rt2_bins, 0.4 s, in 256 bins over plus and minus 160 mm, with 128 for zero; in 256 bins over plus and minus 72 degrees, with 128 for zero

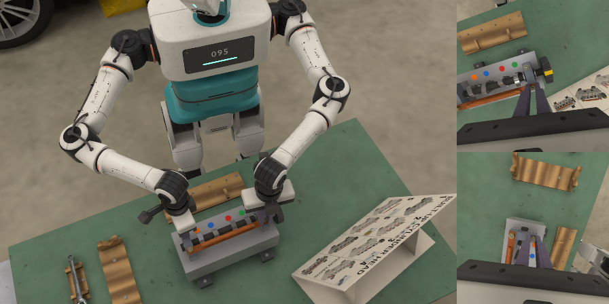R 524 -213 163, 0 0 -100, -98 -18 0, 13. L 551 16 165, 0 0 -100, 2 100 0, 13. Base. Camera 1039 -197 1342, -52 12 -84, 26 96 -2

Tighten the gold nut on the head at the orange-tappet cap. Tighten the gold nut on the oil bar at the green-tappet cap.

0 128 128 128 128 128 128 199 128 128 128 128 128 128 200 128 128 128
